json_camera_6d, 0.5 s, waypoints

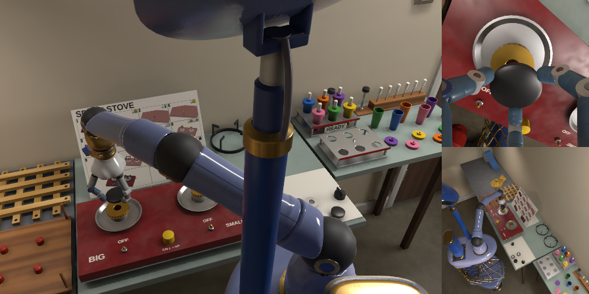R -302 133 1105, 2 78 63, 92 -26 30, 54, tips 0 -35 146, 31 18 146, -30 17 146. Base. Camera 948, -1 -78 -63
{"arm": {"position": [-0.302, 0.133, 1.105], "rotation": [-0.391, -0.571, 0.722, 0.920, -0.256, 0.296], "gripper": 0.054, "thumb": [0.000, -0.035, 0.146], "index": [0.031, 0.018, 0.146], "middle": [-0.030, 0.017, 0.146]}, "base": [0.000, 0.000, 0.000]}

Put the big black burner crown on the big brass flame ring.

{"arm": {"position": [-0.307, 0.135, 1.105], "rotation": [-0.391, -0.573, 0.720, 0.920, -0.250, 0.301], "gripper": 0.040, "thumb": [0.000, -0.025, 0.143], "index": [0.017, 0.010, 0.142], "middle": [-0.017, 0.010, 0.142]}, "base": [0.000, 0.000, 0.000]}
